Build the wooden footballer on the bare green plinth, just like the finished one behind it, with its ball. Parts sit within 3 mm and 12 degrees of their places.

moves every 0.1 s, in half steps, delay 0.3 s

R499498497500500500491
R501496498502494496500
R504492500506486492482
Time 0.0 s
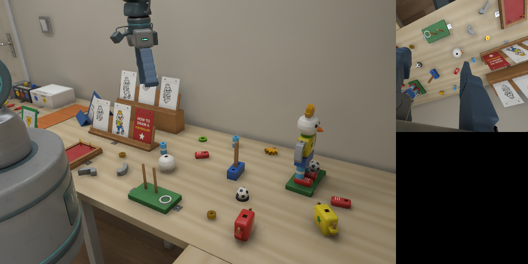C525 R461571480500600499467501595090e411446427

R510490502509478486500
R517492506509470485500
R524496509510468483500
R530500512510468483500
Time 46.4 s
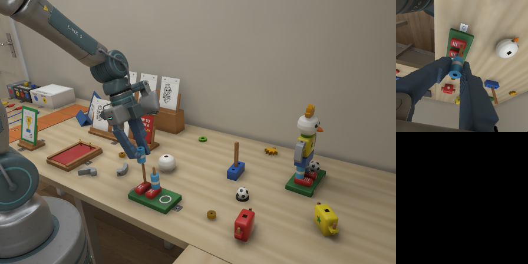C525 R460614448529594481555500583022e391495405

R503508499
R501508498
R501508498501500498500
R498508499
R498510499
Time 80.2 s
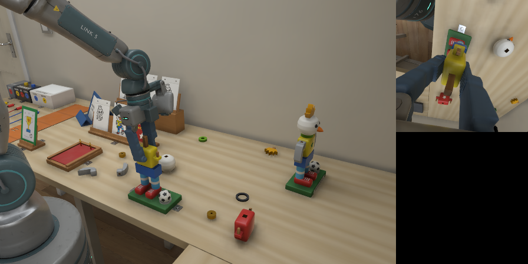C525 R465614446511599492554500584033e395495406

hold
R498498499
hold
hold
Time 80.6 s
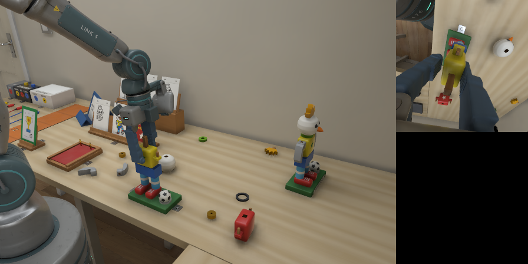C525 R465614446511599493554500584041e394495406

hold
hold
hold
R496468503
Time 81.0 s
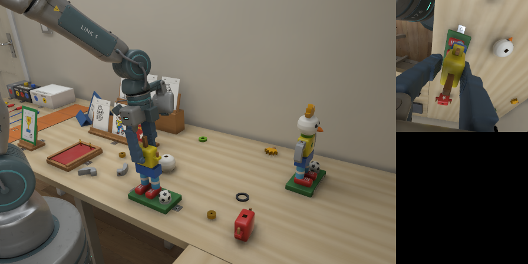C525 R465614446511599493554500584041e395495406

R492438507499498502500
R486424516500488509500
R481432526500478518520
R476452546502472523500
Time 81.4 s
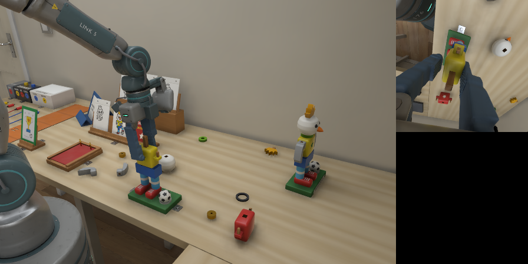C525 R464608447510599493554500584041e391495404

R471476566503472526540
R467500580506472525540
R467516586506470525500
R464532587509470524500
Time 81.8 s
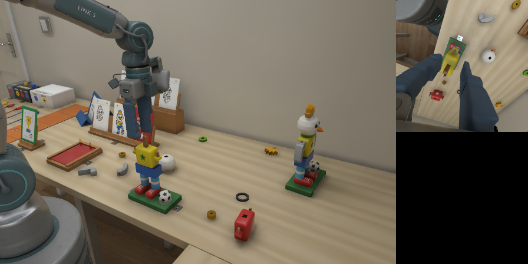C525 R460597456497600495538506592057e394495406

R465544585511470525500
R462558577511472525500
R459570565513472524500
R456582548514474522500
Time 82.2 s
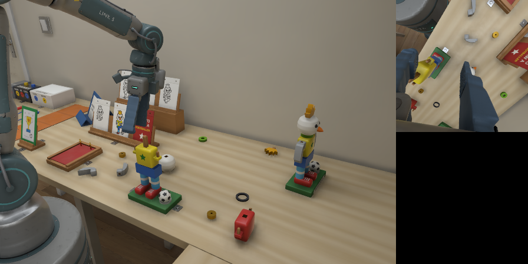C525 R453604475480598497516506599081e405498418

R453586531512476521500
R457582517511480518500
R464572507511484514500
R471556502509490509500
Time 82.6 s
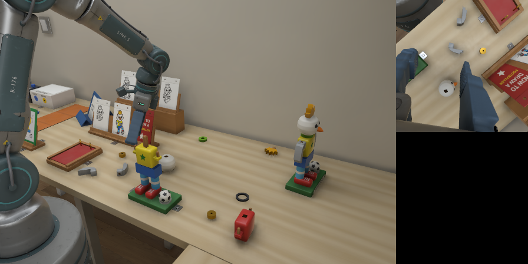C525 R444620486465594499495499600081e415503431

R476542500506494505500
R486522498
hold
hold
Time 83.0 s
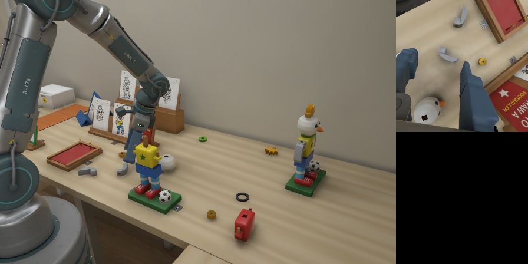C525 R438633487457590501487492599081e420507437

hold
hold
R495516496500506500497
R491534491500512500494
